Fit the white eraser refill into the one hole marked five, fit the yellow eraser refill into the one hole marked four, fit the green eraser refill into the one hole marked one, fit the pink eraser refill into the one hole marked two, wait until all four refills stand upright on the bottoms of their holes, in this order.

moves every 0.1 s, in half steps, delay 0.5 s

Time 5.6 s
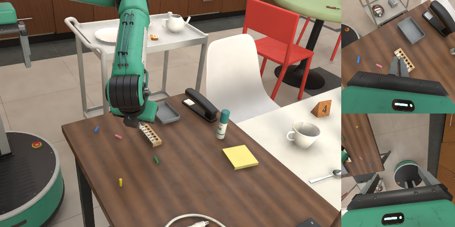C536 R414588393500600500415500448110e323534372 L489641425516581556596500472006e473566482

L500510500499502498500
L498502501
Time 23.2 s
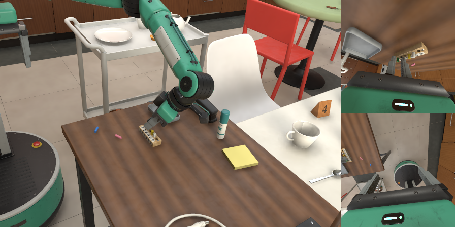C536 R414588393500600500415500448110e323534372 L493649433445581521465500406016e477572497

L467488488475506439500
L464492487473506435500
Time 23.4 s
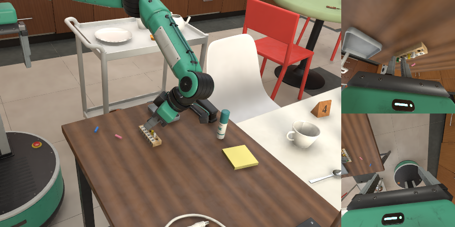C536 R414588393500600500415500448110e323534372 L493649433445581521465500406016e477571497

L463496485471508434500e499472550
L462496483469508435500e499484541
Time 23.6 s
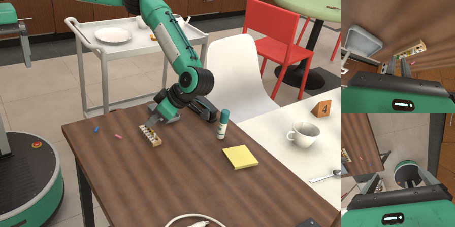C536 R414588393499600500415500448110e323534372 L493645432450585519464500407016e478566501

L461496486470508437500e500504527
L462498488470508437503e503526514
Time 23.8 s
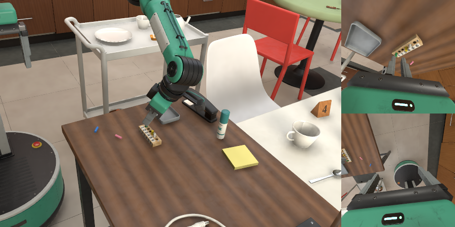C536 R414588393500600500415500448110e323534372 L490644431470595513462500408019e479562510

L463496485466508434500e504532498
L465496484465508437500
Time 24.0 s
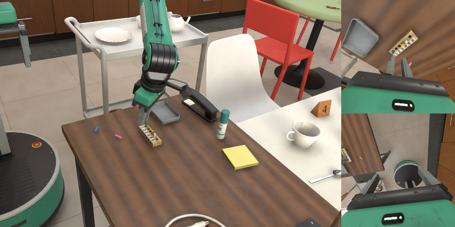C536 R414588393500600500415500448110e323534372 L486644429495600503459501409019e478558517

L466500486467506445500
Re503504501 L471506488472506454500e502544461
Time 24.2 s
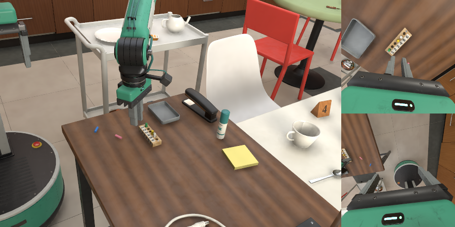C536 R414588393500600500415500448110e323534372 L482644427518598491456500410019e478558520

L482516491483504471500e502548474
Re503506501 L492522497493502486500e501538484
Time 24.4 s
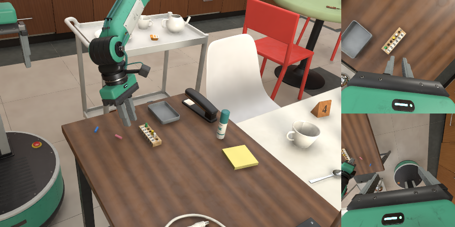C536 R414588393500600500415500448110e323534372 L479644426535592483454501411022e479560521

L498518501
L498512501
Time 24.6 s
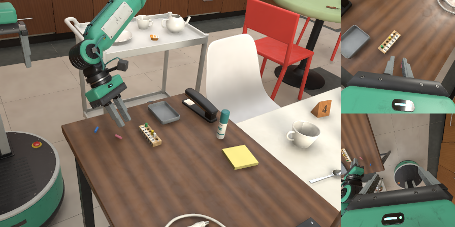C536 R414588393499600500415500448110e323534372 L475644425554578470451501413022e479563519

hold
hold
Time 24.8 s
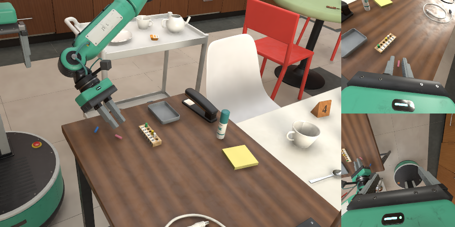C536 R414588393500600500415500448110e323534372 L472645424566564461450500414022e479568516

hold
L496500502500500500496
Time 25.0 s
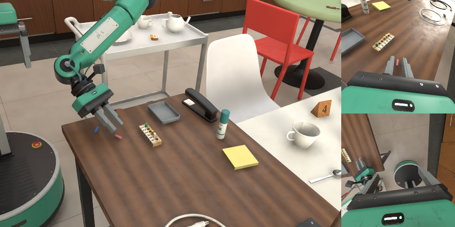C536 R414588393500600500415500448110e323534372 L471648423569559459449500414022e479573514

L494504501500498500500
L492506502
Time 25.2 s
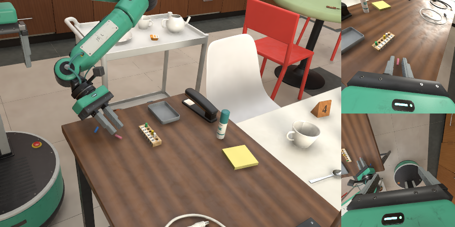C536 R414588393500600500415500448110e323534372 L471649423569559459449500414022e479573513

L496506500
L499508498
L501508497
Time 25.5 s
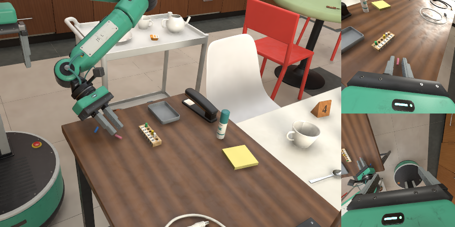C536 R414588393500600500415500448110e323534372 L471649423569559459449500414022e479573513

L501506497
L501504497
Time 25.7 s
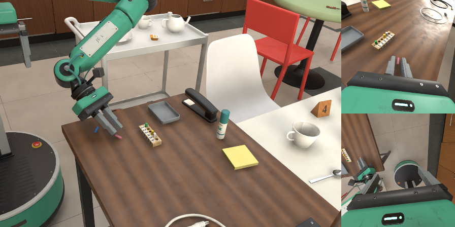C536 R414588393500600500415500448110e323534372 L470650423570559459449500414018e479573513

L500504500
L500504500
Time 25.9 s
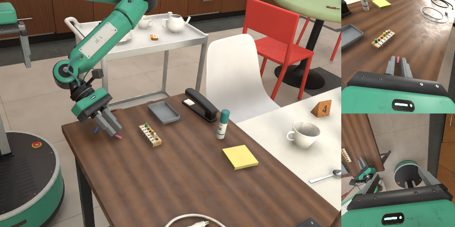C536 R414588393500600500415500448110e323534372 L470651423570559459449500414018e479574512

L498498501
hold
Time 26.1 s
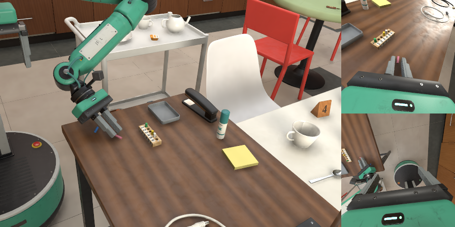C536 R414588393500600500415500448110e323534372 L471652423570559459450500414018e479575511

hold
hold
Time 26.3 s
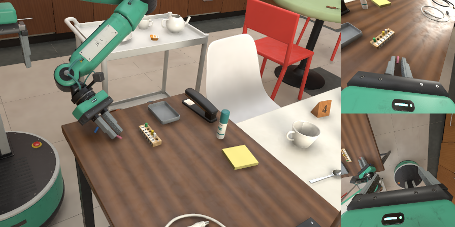C536 R414588393500600500415500448110e323534372 L471653422570559459449500414018e479575511

hold
hold
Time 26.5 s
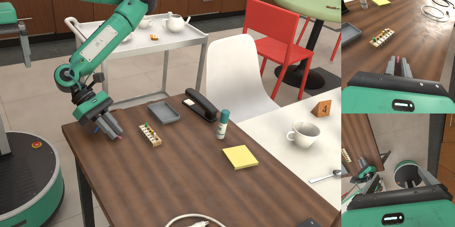C536 R414588393500600500415500448110e323534372 L471653423570559459449500414018e479575511

L498498501500500500492
hold
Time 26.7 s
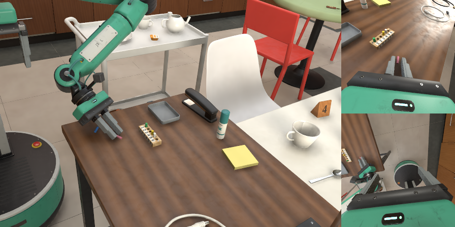C536 R414588393500600500415500448110e323534372 L471653423570559459449500414018e479575511

hold
L498498501500500500491
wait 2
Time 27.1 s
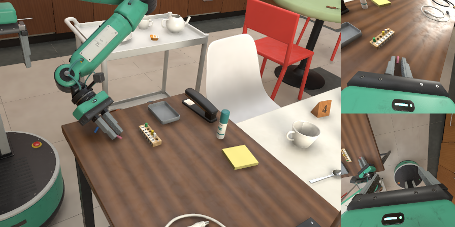C536 R414588393500600500415500448110e323534372 L471653422570559459449500414009e479575511

hold
hold
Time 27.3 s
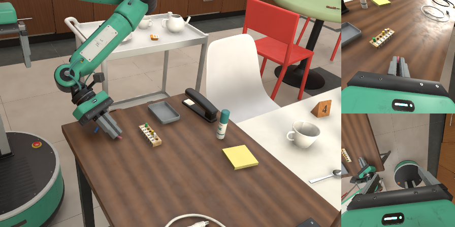C536 R414588393500600500415500448110e323534372 L471653423570559459449500414009e479575511

hold
L498480501
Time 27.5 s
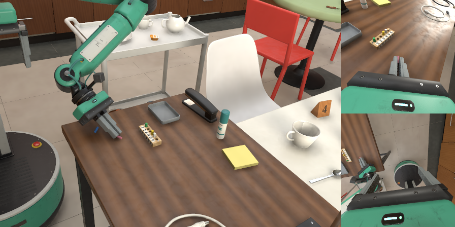C536 R414588393500600500415500448110e323534372 L471653423570559459449500414006e479575511

L499462503501498502500
L507446505506492512500
L517444507514486527500
L527462509520482544500
L533486512524478555500
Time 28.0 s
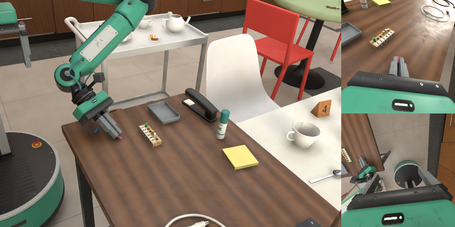C536 R414588393500600500415500448110e323534372 L471653423570559459449500414006e479575511

L537498515523474562500
L534500514521474563500
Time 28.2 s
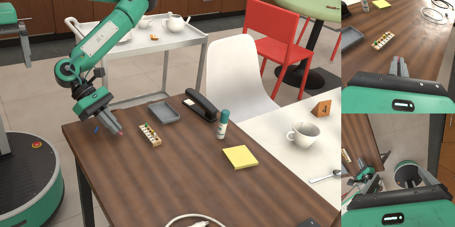C536 R414588393500600500415500448110e323534372 L471648423569561461450500413006e479573513

L534498514517474563500e499490494
L532498515514474562500
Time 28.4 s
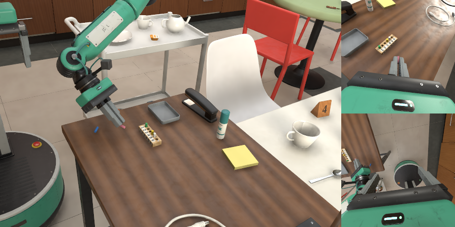C536 R414588393500600500415500448110e323534372 L474642424563571469456499410006e479569516

L532498515511476564500
L531498513509476565500
